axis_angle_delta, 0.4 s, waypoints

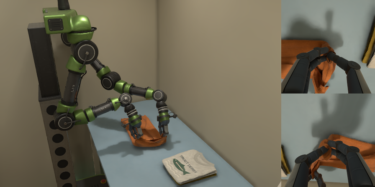R 320 -270 886, 10 5 -99, -30 95 2, 0, tips 0 -7 141, 12 7 144, -12 8 144. L 481 -298 872, -2 -4 -100, -9 -100 4, 0, tips 0 5 140, 12 -7 144, -12 -6 144. Base. Camera -73 -1442 1693, 31 86 -39, 93 -35 -3

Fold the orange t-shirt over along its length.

right position: 0.0 0.0 0.0; thumb: 0.0 1.8 -0.9; index: 0.0 -1.5 -0.7; middle: 0.0 -1.5 -0.7
left position: -0.5 2.2 1.5; rotation: 0.08 -0.41 0.91 1.1; thumb: 0.0 -1.5 -0.9; index: 0.0 1.3 -0.6; middle: 0.0 1.4 -0.7
base: 0.0 -0.1 0.0
